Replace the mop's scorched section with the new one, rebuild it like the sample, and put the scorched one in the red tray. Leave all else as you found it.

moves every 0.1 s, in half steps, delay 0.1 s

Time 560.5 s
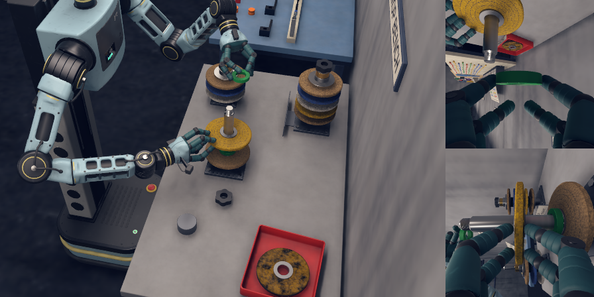C546 R487788530586505551496600498012t519485631i519513629m481513629r481485631e366769488 L512743560527549417595500531050t518532631i519466631m481484629r481516629e456773638

R496554501 L461500403i499512498m500494501r500506501e489492448
R494542500 L463504410t500490498i499518496m500502499r500498499
R490532497 L468512424t500484497i499525494m500512497r500488497
R483520494 L478526451t500478494i499534489m500521492r500479492
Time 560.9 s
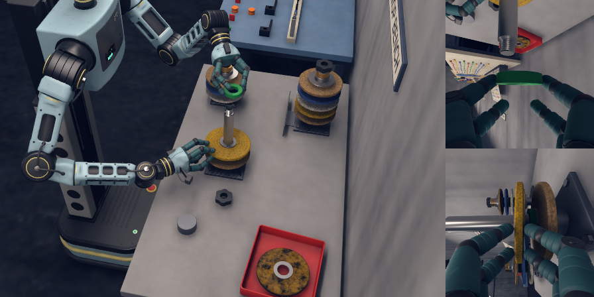C546 R487798529586505551496600498012t519485631i519513629m481513629r481485631e366775495 L506744543527549417595500531050t518532631i519466631m481479629r481521630e454771629

R475508485 L488540476t500479495i499533490m500516494r500483494
R469500477500496500500 L493548494t500482496i499529492m500506498r500493498
R464498472500492500500t500499500i500501501m500501501r500499500 L498552501t500486498i499523495m500494503r500506503
R462498465500490500500i500502501m500502502 L499556504t500490498i499518496m500489504r500511504e474526512
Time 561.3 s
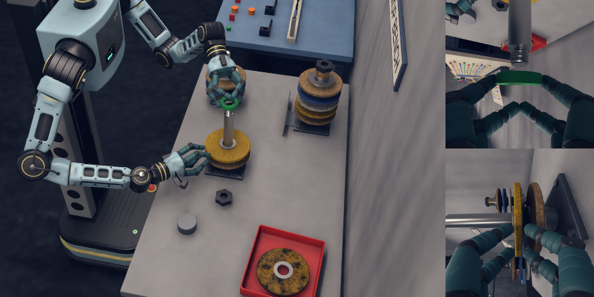C546 R482800526585505552496600497012t519485631i519513629m481512629r481485631e363775496 L503751538527549417595500531049t518531631i519466631m481493625r481507625e451773628

R463498466500490500500i500503501m500503502 L499556504t500492499i499514498m500487504r500514504
R477498477i500502501m500503501 L498556501t500493499i499512498m500488503r500513503
Ri500502501 L498560501i499512498r500508502
L499574504t500490499i499517497m500499500r500500499
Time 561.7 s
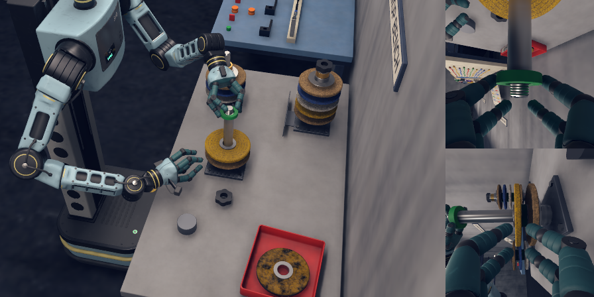C546 R477800521583505556496600497016t519484631i519516630m481515631r481484631e359772494 L503761538528549417595500531050t518533631i519466631m481480629r481520629e447777630

L499586504t500485497i499524494m500509497r500491497
L499596504t500480495i499532490m500518493r500482493e463524521
L497596503i499531491m500515495r500486495
L497588505t500482496i499528492m500508497r500493498
